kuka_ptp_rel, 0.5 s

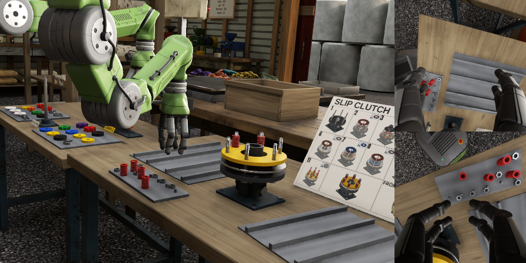R joints -9 -6 32 88 115 155 72, 457 -135 945, -1 1 -100, 62 79 0, 34, tips 18 -25 146, 18 25 147, -18 24 146, -18 -25 147. L joints -6 38 39 24 136 125 -45, 662 136 1035, 0 0 -100, 99 -13 0, 126, tips 19 74 147, 18 -74 147, -18 -74 146, -18 74 147. Torso joints 818. Base. Camera -482 -799 1250, 83 52 -22, 54 -84 6

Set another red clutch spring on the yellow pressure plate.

R: PTP_REL {A1 -5.92, A2 -0.48, A3 -11.53, A4 6.50, A5 10.22, A6 -13.50, A7 16.52}
R: GRIP(33.7)
L: PTP_REL {A1 -0.01, A2 0.18, A3 -0.21, A4 -0.06, A5 0.06, A6 -0.11, A7 0.07}
